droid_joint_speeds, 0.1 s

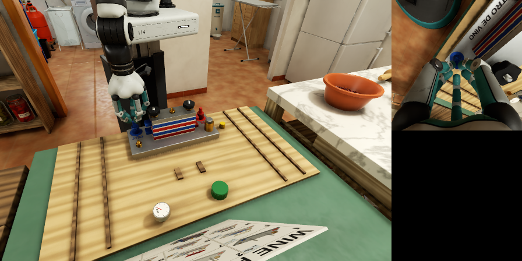R joints 34 30 132 0 18 -4, 373 -207 105, 0 0 -100, 87 -49 0, 19, tips 0 -17 147, 17 -5 146, 11 15 147, -11 14 147, -16 -5 147. Torso joints 754. Base. Camera 914 -370 481, -61 48 -63, 60 80 3

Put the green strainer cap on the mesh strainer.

[-0.07, -0.49, 0.01, -0.01, 0.47, 0.03, 0.76, 0.000, -0.030, 0.003, 0.032, -0.012, 0.004, 0.016, 0.027, 0.003, -0.016, 0.027, 0.003, -0.030, -0.012, 0.003, 0.000, 0.000, 0.000, 0.00]
